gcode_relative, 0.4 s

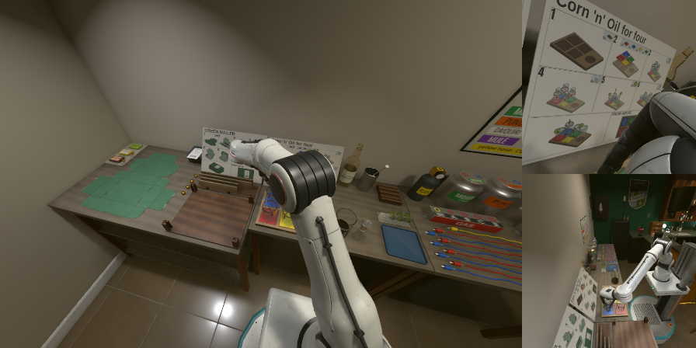R 662 284 153, 3 -8 -100, 66 -75 8, 0, tips 21 56 176, 23 77 178, 9 64 90, -14 60 79, -31 59 73. Base. Camera 22 178 816, 70 17 -69, 24 -97 0

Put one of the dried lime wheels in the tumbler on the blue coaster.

G91 G1 X-0.2 Y0.0 Z-10.3 A-0.4 B-0.2 C-0.6 S0.0
